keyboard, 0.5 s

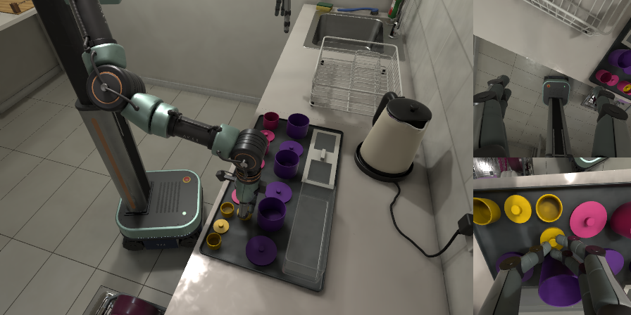R 26 683 446, 0 100 0, 31 0 95, 2, tips 0 -10 146, 12 13 147, -12 4 145. L 170 435 1108, 0 100 0, 6 0 -100, 126, tips 0 75 145, 12 -74 147, -12 -74 147. Base. Camera 726, 0 73 69, 100 0 0

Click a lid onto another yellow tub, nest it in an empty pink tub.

R> a41 r23 w11 x2
